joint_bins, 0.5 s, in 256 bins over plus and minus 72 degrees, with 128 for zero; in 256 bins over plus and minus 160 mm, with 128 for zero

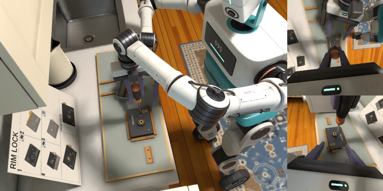R joints 65 53 -72 128 -114 53 15, 441 -45 982, 36 60 -71, 86 -51 0, 90. L joints 113 7 -93 74 -68 97 -31, 465 -4 1119, 0 1 -100, -99 15 0, 28. Torso joints 392. Base. Camera 565 574 1932, -12 -56 -82, -94 34 -9

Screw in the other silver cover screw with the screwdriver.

128 128 128 128 128 128 128 179 136 127 116 128 139 120 226 0 129 128 128 128
